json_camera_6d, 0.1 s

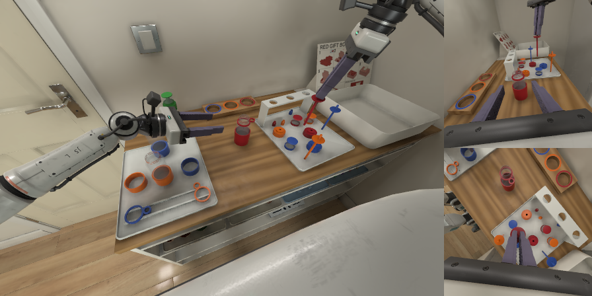R 315 -173 468, -17 59 79, 42 -68 60, 7. L -27 -87 508, 84 -13 53, 48 66 -58, 70. Base. Head -20 49. Camera 1341, 0 -66 -75
{"right": {"position": [0.315, -0.173, 0.468], "rotation": [-0.891, -0.436, 0.127, 0.419, -0.683, 0.598], "gripper": 0.007}, "left": {"position": [-0.027, -0.087, 0.508], "rotation": [0.276, -0.741, -0.613, 0.475, 0.659, -0.583], "gripper": 0.070}, "base": [0.000, 0.000, 0.000], "head": [-0.351, 0.849]}

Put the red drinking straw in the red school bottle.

{"right": {"position": [0.259, -0.190, 0.458], "rotation": [-0.876, -0.461, 0.144, 0.450, -0.670, 0.590], "gripper": 0.004}, "left": {"position": [-0.028, -0.087, 0.508], "rotation": [0.276, -0.740, -0.613, 0.475, 0.660, -0.582], "gripper": 0.071}, "base": [0.000, 0.000, 0.000], "head": [-0.351, 0.849]}
